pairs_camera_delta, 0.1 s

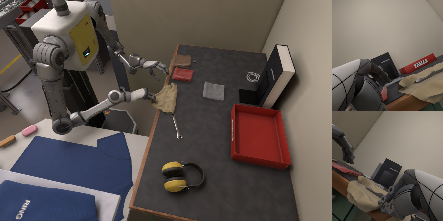R -79 -76 1195, 70 32 64, 70 -46 -55, 0, tips 18 46 135, 29 52 135, 5 52 136, -11 51 131. L -30 -227 1295, 62 74 24, -65 32 69, 71, tips 12 -7 134, 25 -95 135, 6 -95 135, -11 -95 131. Base. Camera 1820, -1 -62 -78

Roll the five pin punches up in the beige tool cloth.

R: position x=+0 y=+1 z=+0 rotation rx=+0.0 ry=-0.7 rz=-0.9 thumb thumb_x=+4 thumb_y=+28 thumb_z=-12 index index_x=-8 index_y=-14 index_z=-6 middle middle_x=+1 middle_y=-9 middle_z=-5 ring ring_x=+0 ring_y=+0 ring_z=-1 | L: position x=-2 y=+16 z=-4 rotation rx=+0.0 ry=+3.0 rz=+0.1 grip=+2 thumb thumb_x=+0 thumb_y=+1 thumb_z=+0 index index_x=+0 index_y=-1 index_z=+0 middle middle_x=+0 middle_y=-1 middle_z=+0 ring ring_x=+0 ring_y=-1 ring_z=+0 | base forward=+0 left=+0 turn_left=+0.0
